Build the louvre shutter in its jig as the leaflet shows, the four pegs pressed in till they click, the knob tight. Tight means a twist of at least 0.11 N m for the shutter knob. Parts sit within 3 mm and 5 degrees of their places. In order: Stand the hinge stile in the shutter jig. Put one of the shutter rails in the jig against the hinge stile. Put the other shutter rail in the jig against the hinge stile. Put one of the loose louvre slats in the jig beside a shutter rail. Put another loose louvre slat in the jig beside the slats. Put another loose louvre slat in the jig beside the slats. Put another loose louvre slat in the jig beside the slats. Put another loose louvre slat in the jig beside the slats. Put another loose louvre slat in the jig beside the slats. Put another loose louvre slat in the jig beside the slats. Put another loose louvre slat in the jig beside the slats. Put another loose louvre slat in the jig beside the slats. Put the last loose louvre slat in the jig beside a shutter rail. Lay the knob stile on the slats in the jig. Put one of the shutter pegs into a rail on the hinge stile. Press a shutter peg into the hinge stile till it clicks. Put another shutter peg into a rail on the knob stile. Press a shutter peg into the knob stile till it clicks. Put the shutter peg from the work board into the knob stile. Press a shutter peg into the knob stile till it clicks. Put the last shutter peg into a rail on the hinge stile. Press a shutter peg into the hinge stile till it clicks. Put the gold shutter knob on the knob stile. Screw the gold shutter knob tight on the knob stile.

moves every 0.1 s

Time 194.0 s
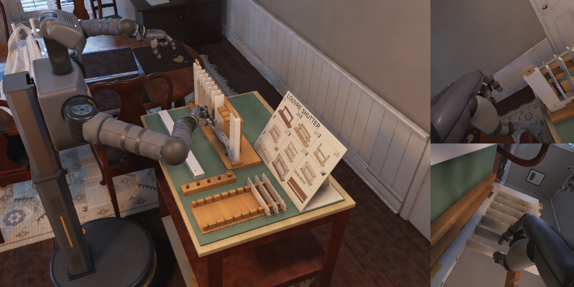C538 R488759617584535542456497590006t515532624i516561625m506544572r490541565l479539558e462708502 L436714691531594515416535457043t515493624i515414625m506457574r490460566l478461559e333697714

R486500495498509507500
R492498496498513510500m500500501
R493499495498514512500l501500501
R494499492499514513500
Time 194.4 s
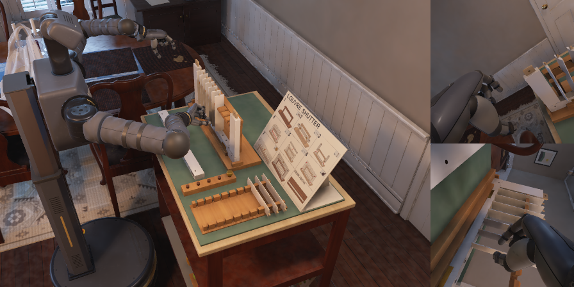C538 R485759614584549525474494596006t515532624i516561625m506544574r490541566l479539559e464704505 L436714691531594515416535457043t515493624i515414625m506457574r490460566l478461559e333698714

R495499488501514513500
R496498485502513513500
R498499483503512514500
R500500480504512514500
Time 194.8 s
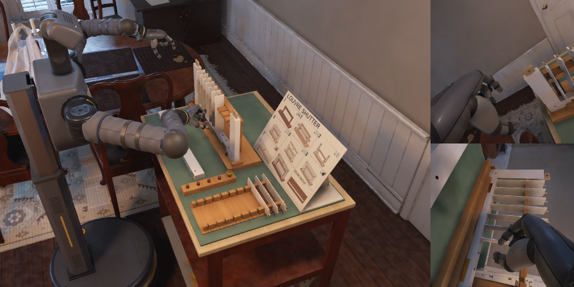C538 R483759608577563513492489599006t515532624i516561625m506544574r490541566l479539559e463702503 L436714691531594515416535458043t515493624i515414625m506457574r490460566l478461559e333698714

R502501477505511514500
R505502474505511514500e491495477
R507504471505511514500
R509505470505512513500
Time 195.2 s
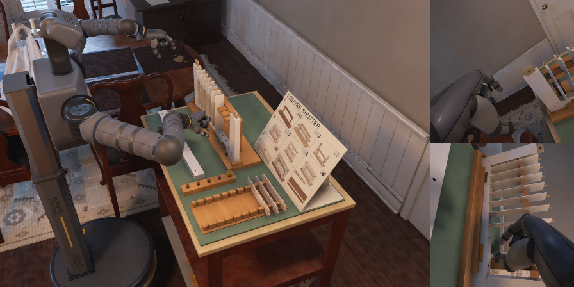C538 R485761595562578506515481597006t515532624i516561625m506544574r490541566l479539559e459701494 L436714691531594515416535458043t515493624i515414625m506457574r490460566l478461559e333697714

R512506468505512513500
R515506467505512513500
R518506466505512513500
R521506467505513513500
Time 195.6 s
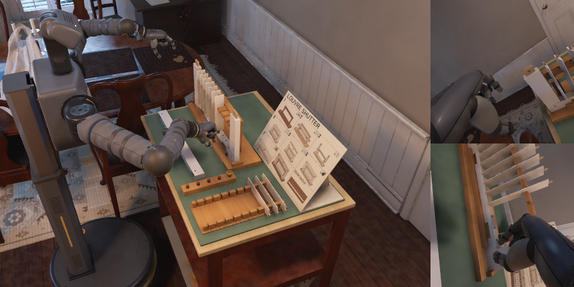C538 R492764580546589502536479591006t515532624i516561625m506544574r490541566l479539559e453701482 L436714691531594515416535458043t515493624i515414625m506457574r490460566l478461559e333697714

R523506467505513513500e488494483
R524506468505513512500e489492486 Le500498499
R525506468504513512500
R526506468504513513500
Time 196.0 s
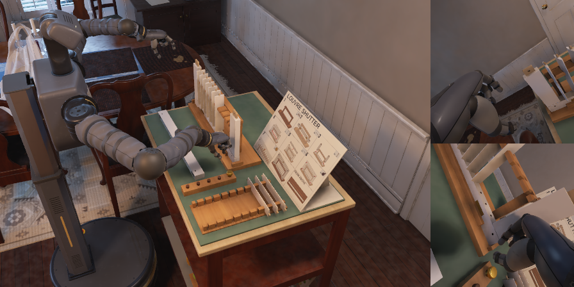C538 R502767567528596501557482580006t515532624i516561625m506544574r490541566l479539559e448699476 L436714691531594515416535458043t515493624i515414625m506457574r490460566l478461559e333697714

R527505469505513513500
R528505469506513512500
R528505469506512512500
R528505469506512512500
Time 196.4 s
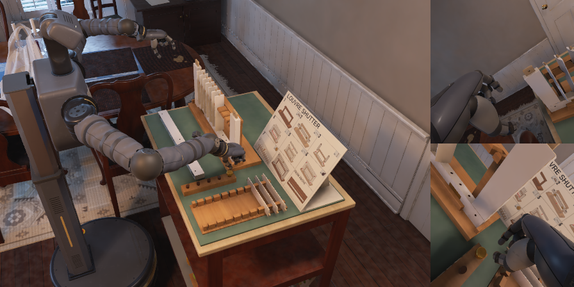C538 R513769553510599506573488567006t515532624i516561625m506544574r490541566l479539559e446697474 L436714691531594515416535458043t515493624i515414625m506457574r490460566l478461559e333697714

R528504470507513512500
R528504471507513512500e503501503
R528504471508512511500e505502505 Le502503500
R527505472509512511500
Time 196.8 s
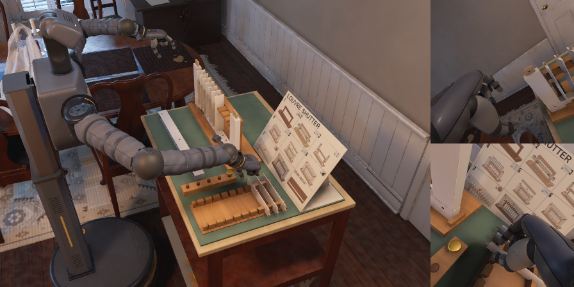C538 R525771541495598517586496551006t515532624i516561625m506544574r490541566l479539559e447698475 L436714691531594515416535457043t515493624i515414625m506457574r490460566l478461559e333697714

R526506473509512511500
R522507478509510509500
R514508485508508506500
R507506491505506504500
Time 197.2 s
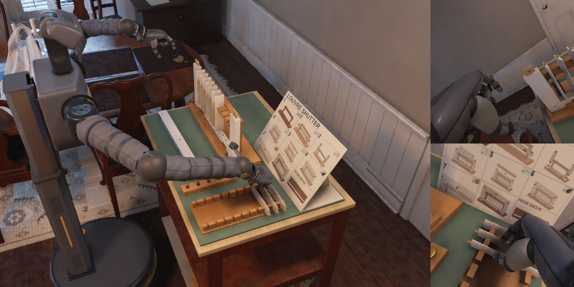C538 R533774533486594530592502539006t515532624i516561625m506544574r490541566l479539559e449703478 L436714691531594515416535458043t515493624i515414625m506457574r490460566l478461559e333698714

hold
hold
R500500501
hold
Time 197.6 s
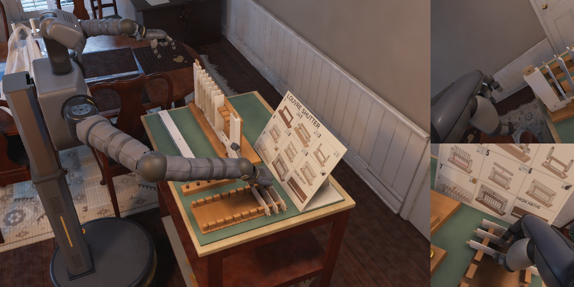C538 R533774533486594531593502537006t515532624i516561625m506544574r490541566l479539559e449703478 L436714691531594515416535457043t515493624i515414625m506457574r490460566l478461559e333698714

R500504500
R500511499501500500500
R500516499
R500516500
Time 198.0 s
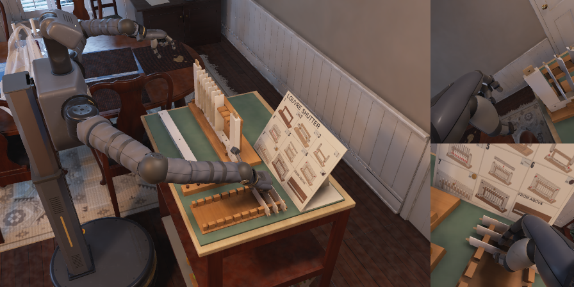C538 R533779533485594531593502537006t515532624i516561625m506544574r490541566l479539559e450706479 L436714691531594515416535458043t515493624i515414625m506457574r490460566l478461559e333698714

R500512500
R500509500
R500505500
hold
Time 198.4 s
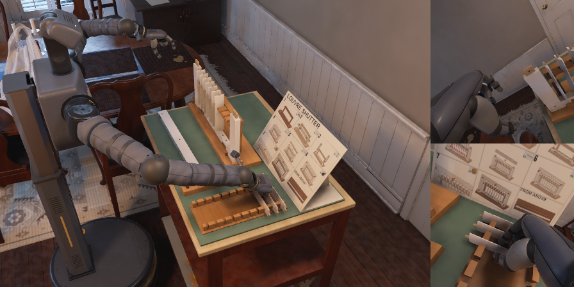C538 R533783533485594531593502537006t515532624i516561625m506544574r490541566l479539559e450708480 L436714691531594515416535458043t515493624i515414625m506457574r490460566l478461559e333698714

R500500500
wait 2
Rt500504500i500495500
hold
Rt500504500i500495500
Rt500504500i501495500
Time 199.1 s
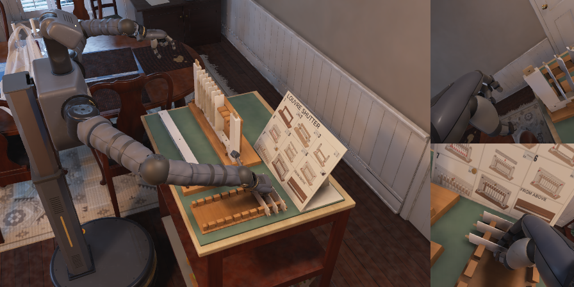C538 R533783533485594531593502537000t515535624i516557626m506544574r490541566l479539559e450708480 L436714691531594515416535458043t515493624i515414625m506457574r490460566l478461559e333698714

Rt500504500i501495500
R500500500t500500499i500497500
Rt501505498i501494497r500500499l500500499
Rt501511496i502489495m500500497r500500497l500500497
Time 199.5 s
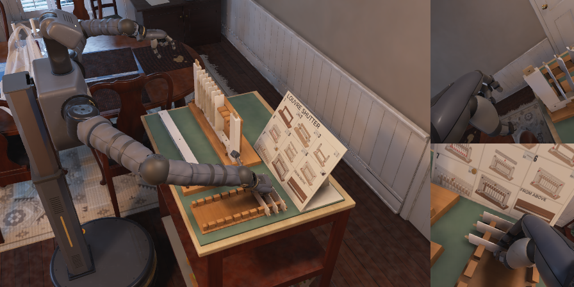C538 R534783533486594531593502537000t515536624i516555626m506544574r490541566l479539559e450708480 L436714691531594515416535458043t515493624i515414625m506457574r490460566l478461559e333698714

Rt501515495i502487494
Rm500500497r500500497
Rm500500497r500500497l501501498
Rt501513496m500500497l501501498
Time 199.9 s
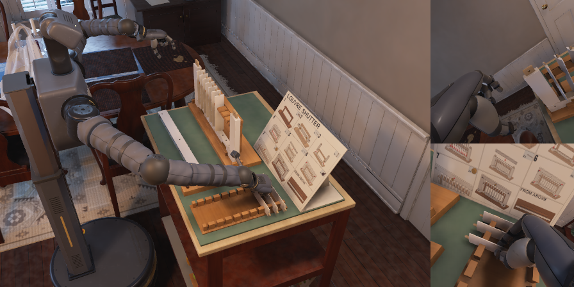C538 R534783533485594531593502537000t515537624i516554625m506544570r490540562l479540556e450708480 L436714691531594515416535457043t515493624i515414625m506457574r490460566l478461559e333698714

R500498500m500500497r500500497l501501498
R500495500m500500497l500500498
R500490500m500500497r500501497l500500498
R499486500
